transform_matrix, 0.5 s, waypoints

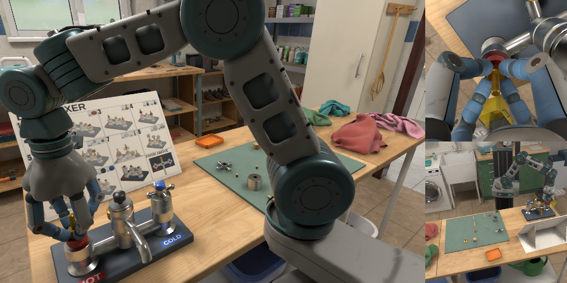R 357 455 126, 0 0 -100, -82 -57 0, 17, tips 0 -19 156, 18 0 157, 0 17 157, -18 0 157. Base. Camera -80 326 478, 87 -28 -41, -30 -95 2
matrix: 0.572 -0.820 -0.002 0.357 -0.820 -0.572 -0.002 0.455 0.001 0.003 -1.000 0.126; gripper: 0.017; thumb: 0.000 -0.019 0.156; index: 0.018 0.000 0.157; middle: 0.000 0.017 0.157; ring: -0.018 0.000 0.157
base: 0.000 0.000 0.000

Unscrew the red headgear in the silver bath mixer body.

matrix: 0.232 -0.973 -0.003 0.358 -0.973 -0.232 0.000 0.454 0.000 0.003 -1.000 0.126; gripper: 0.025; thumb: 0.000 -0.024 0.157; index: 0.023 0.000 0.157; middle: 0.000 0.020 0.157; ring: -0.022 0.000 0.158
